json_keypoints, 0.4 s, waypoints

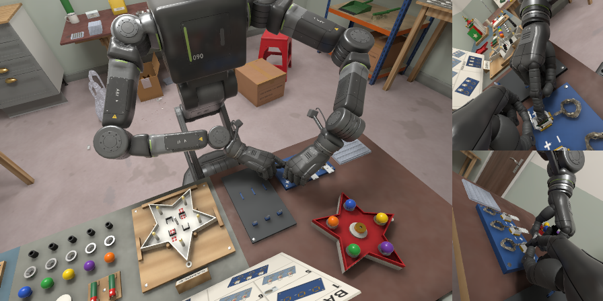R 432 60 787, 29 29 -91, 65 65 41, 0, tips 33 78 94, 29 110 122, 5 40 64, -10 38 59, -22 37 54. L 490 112 810, 0 0 -100, -1 100 0, 0, tips 17 -41 106, 19 -52 108, 6 -43 68, -10 -41 60, -21 -40 55. Base. Camera 817 -205 1420, -65 20 -74, 37 93 -8
{"right": {"points": [397.3, 25.4, 896.4, 425.3, 53.8, 782.8, 438.2, 66.7, 790.9], "thumb": [33.1, 78.0, 94.0], "index": [28.7, 110.3, 121.6], "middle": [5.2, 40.0, 64.2], "ring": [-10.1, 37.9, 58.7], "little": [-22.1, 37.1, 54.3]}, "left": {"points": [490.2, 111.6, 930.2, 490.4, 122.1, 810.3, 490.5, 102.1, 810.2], "thumb": [17.3, -40.7, 105.9], "index": [19.1, -51.6, 107.9], "middle": [6.5, -43.4, 68.1], "ring": [-10.2, -41.0, 60.4], "little": [-21.4, -40.3, 54.8]}, "base": [0.0, 0.0, 0.000]}

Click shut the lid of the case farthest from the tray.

{"right": {"points": [389.0, 20.8, 902.8, 416.8, 48.8, 789.0, 429.7, 61.7, 797.1], "thumb": [33.3, 77.7, 94.2], "index": [28.1, 108.8, 122.3], "middle": [5.2, 39.4, 64.5], "ring": [-10.1, 38.1, 58.7], "little": [-21.8, 37.1, 54.1]}, "left": {"points": [487.0, 111.3, 929.1, 487.1, 121.8, 809.2, 487.2, 101.8, 809.1], "thumb": [21.3, -64.7, 87.9], "index": [24.1, -30.5, 89.9], "middle": [6.5, -44.1, 63.2], "ring": [-10.2, -42.0, 57.5], "little": [-21.8, -42.2, 51.4]}, "base": [0.1, -0.1, 0.000]}
